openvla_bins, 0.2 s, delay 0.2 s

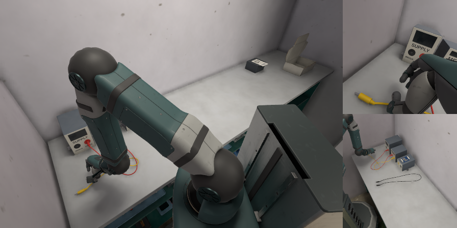R -345 261 769, -43 78 46, -57 -63 53, 13, tips 17 27 106, 17 67 108, 6 43 74. Base. Camera 758, 1 -75 -66

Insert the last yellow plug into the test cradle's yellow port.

127 129 127 129 127 128 35 128 128 128 128 128 128 128 128 128 128 128 128
